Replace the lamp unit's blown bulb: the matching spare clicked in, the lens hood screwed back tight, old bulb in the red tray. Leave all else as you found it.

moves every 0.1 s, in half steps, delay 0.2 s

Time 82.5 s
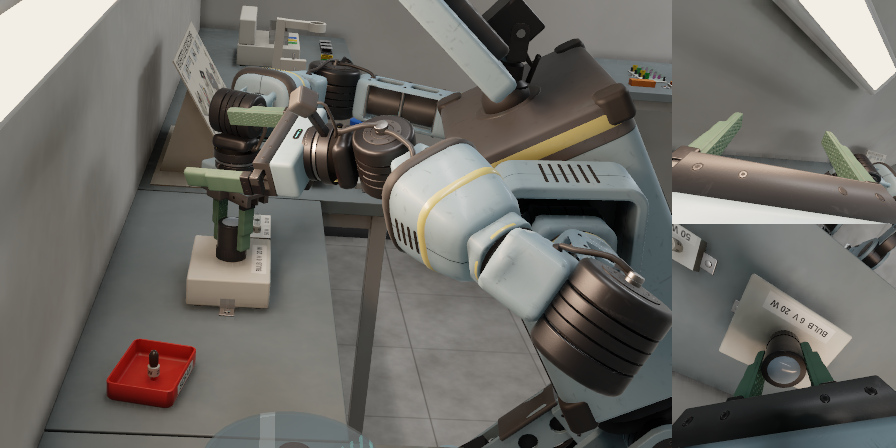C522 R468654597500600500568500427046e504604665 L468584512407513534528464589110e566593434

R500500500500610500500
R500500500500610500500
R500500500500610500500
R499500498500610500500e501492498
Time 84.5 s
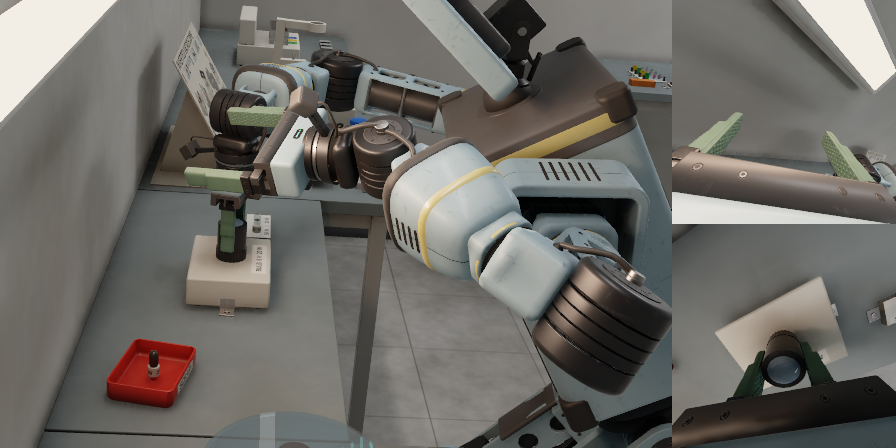C522 R468655597500600500527500596046e504600665 L468584512407512534528464589110e566593434

R498500499500610500500
R498500499500610500500
R498500499500610500500e501488498
R498500499500608500500
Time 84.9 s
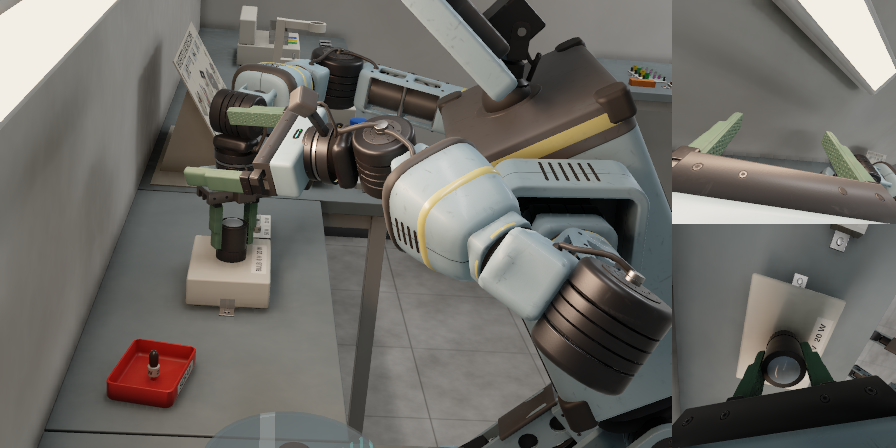C522 R468655597500600500589500545046e504599665 L468584512407512534528464589110e566593434

R498500499500572500500
R498500499500528500500
R498500499500506500500
hold
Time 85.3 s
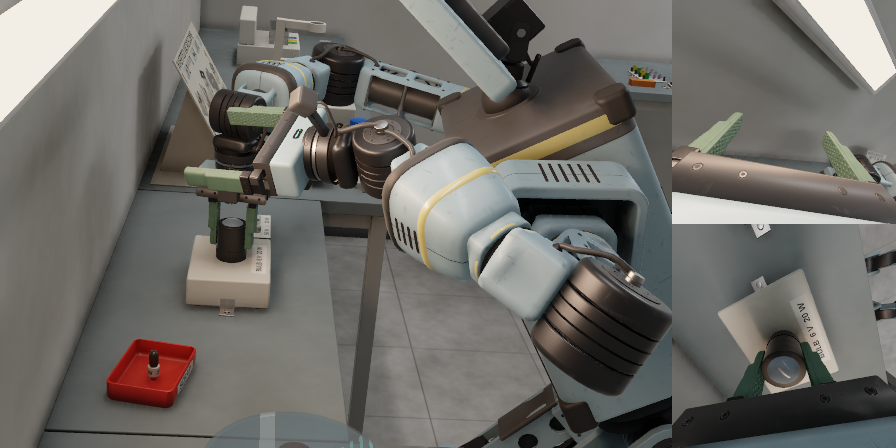C522 R468655597500600500599500484046e505597665 L468584512407512534528464589110e566593434

R498500499500500500510
R498500499500500500508
hold
hold
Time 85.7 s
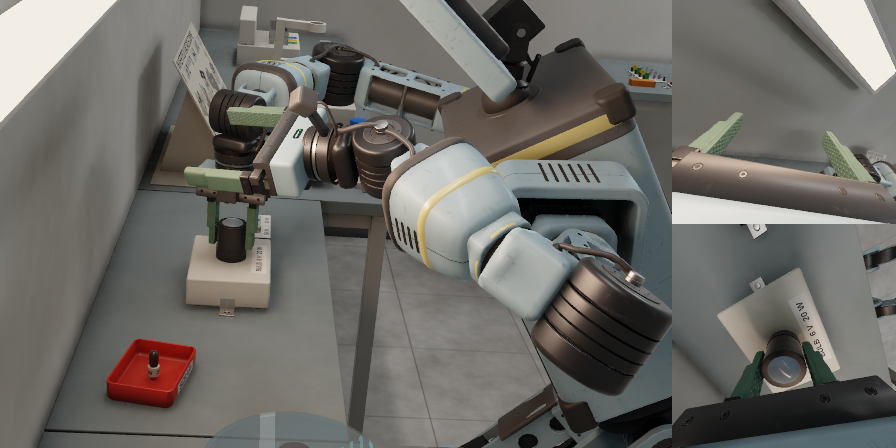C522 R468655597500600500598500482056e505597665 L468584512407512534528464589110e566593434

R502500501500496500500
R502500501500462500500
R499500502500418500500
R499500502500394500500
